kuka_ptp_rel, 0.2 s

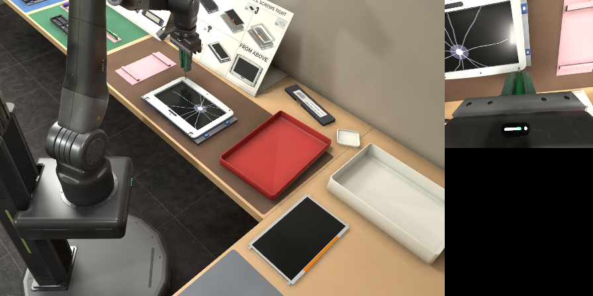R joints -63 31 84 0 66 -156, 335 403 83, -1 -1 -100, -62 78 0, 17. Torso joints 348. Base. Camera 370 -765 900, 7 69 -72, 100 -4 5

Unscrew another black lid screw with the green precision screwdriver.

PTP_REL {A1 -0.10, A2 0.06, A3 -0.08, A4 -0.08, A5 0.11, A6 -7.74}
GRIP(7.6)
